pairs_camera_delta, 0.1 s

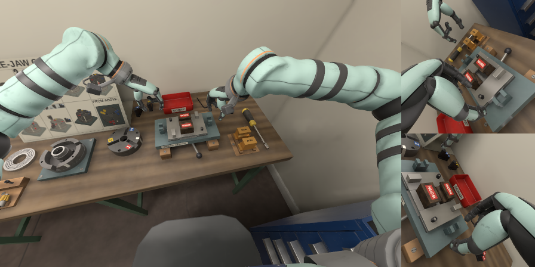R 49 -69 444, -1 59 80, -59 -65 48, 24, tips 13 13 105, 13 64 106, 5 37 63. L -161 -87 452, -2 60 80, -99 9 -9, 24, tips 13 -13 105, 13 -64 106, 5 -37 63. Base. Camera 489, 2 -59 -80

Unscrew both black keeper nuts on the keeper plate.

R: position x=-16 y=+5 z=+7 rotation rx=-0.3 ry=+10.1 rz=+14.6 grip=-8 thumb thumb_x=+0 thumb_y=+4 thumb_z=+0 index index_x=+0 index_y=-5 index_z=+0 middle middle_x=+0 middle_y=+0 middle_z=+0 | L: position x=+16 y=-4 z=+15 rotation rx=+0.0 ry=+10.0 rz=+13.4 grip=-8 thumb thumb_x=+0 thumb_y=-4 thumb_z=+0 index index_x=+0 index_y=+5 index_z=+0 middle middle_x=+0 middle_y=+0 middle_z=+0 | base forward=+0 left=+0 turn_left=+0.0
